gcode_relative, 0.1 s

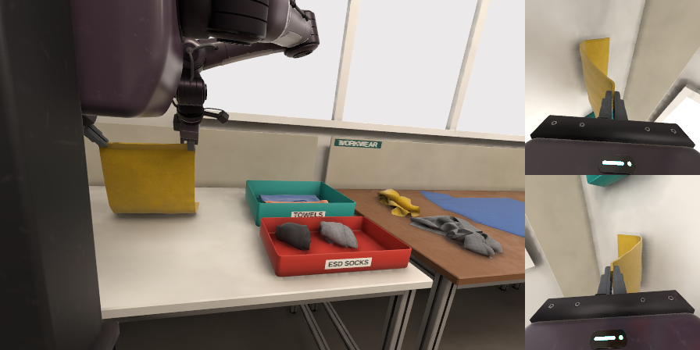R 428 -130 1091, 68 5 -73, -73 2 -68, 3. L 433 121 1090, 64 -35 -69, 73 -2 68, 3. Base. Camera -341 -193 1191, 95 -21 -23, -20 -98 7

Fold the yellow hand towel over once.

T1 G91 G1 X-12.1 Y0.5 Z-11.0 A0.0 B1.1 C0.0 S0.0
T2 G91 G1 X-11.6 Y-0.1 Z-10.8 A0.3 B1.8 C0.0 S0.0
